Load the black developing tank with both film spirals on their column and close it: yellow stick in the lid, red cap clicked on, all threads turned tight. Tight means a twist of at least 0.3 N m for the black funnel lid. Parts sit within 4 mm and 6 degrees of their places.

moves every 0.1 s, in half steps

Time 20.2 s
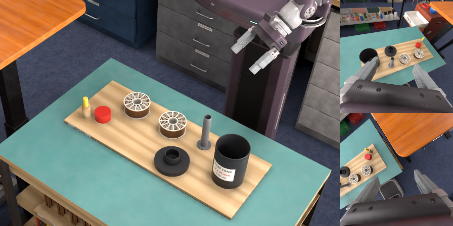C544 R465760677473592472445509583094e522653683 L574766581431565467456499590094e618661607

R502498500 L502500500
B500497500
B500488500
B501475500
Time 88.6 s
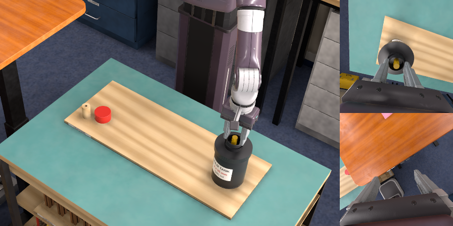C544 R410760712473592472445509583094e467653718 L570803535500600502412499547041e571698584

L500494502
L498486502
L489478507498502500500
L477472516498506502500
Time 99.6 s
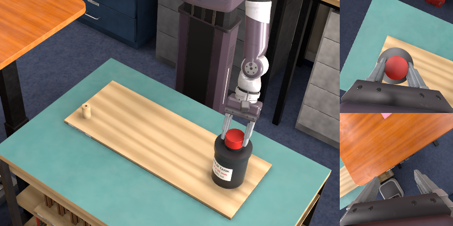C544 R410760713473592472445509583094e468654718 L569804534484591462408500539055e576696595

hold
L498514504
L498506504
L498500504
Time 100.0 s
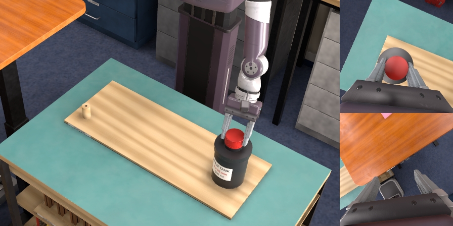C544 R410760713473592472445509583094e468654718 L569804534484591462408500539055e576695595

L500494502
hold
hold
hold
L500496502
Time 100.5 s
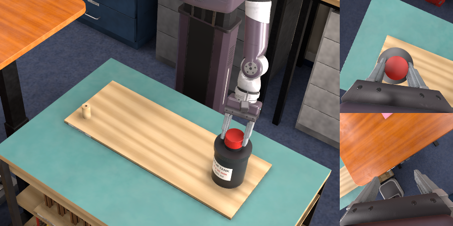C544 R410760712473592472445509583094e468654718 L569804534484591463408500539055e576695595

L500498502500500500539
hold
hold
hold
hold
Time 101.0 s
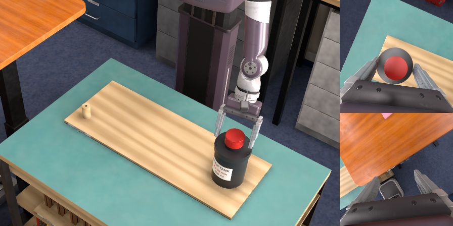C544 R410760712473592472445509583094e468654718 L569804534484591463408500539094e576695595

L502494504
L503484508
L507466515
L510448523
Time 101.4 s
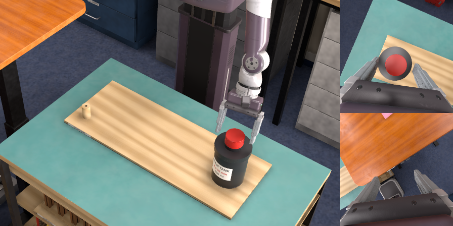C544 R410760712473592472445509583094e468654718 L570799536484591463408500539094e576692597

L514428529e507440541
Re502504500 L516418535e507432547
L515416537
L514424533
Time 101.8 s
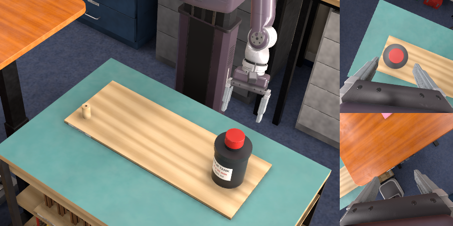C544 R410760712473592472445509583094e468654718 L573783542484591462408500539094e577678606

Re494494502 L512446525e502466522
L509466517
L503482508
hold
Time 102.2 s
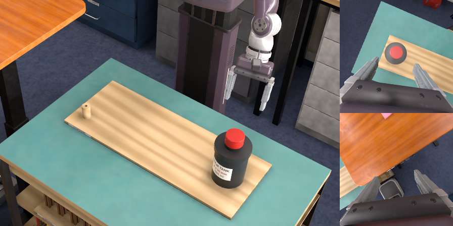C544 R410760712473592472445509583094e467653718 L574776545484591463408500539094e578671611

hold
hold
hold
hold
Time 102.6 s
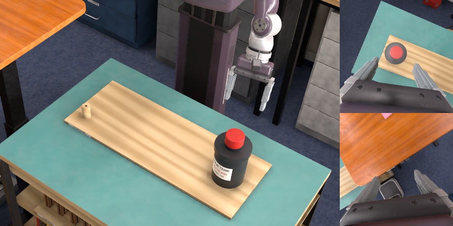C544 R410760712473592472445509583094e467653718 L574777545484592463408500539094e578671611

hold
hold
hold
hold
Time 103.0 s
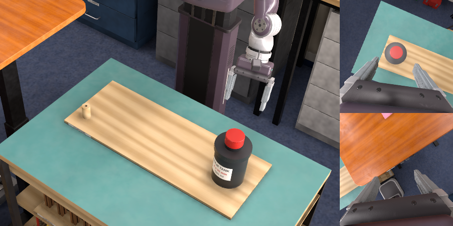C544 R410760712473592472445509583094e467653718 L574777545484592463408500539094e578671611

done
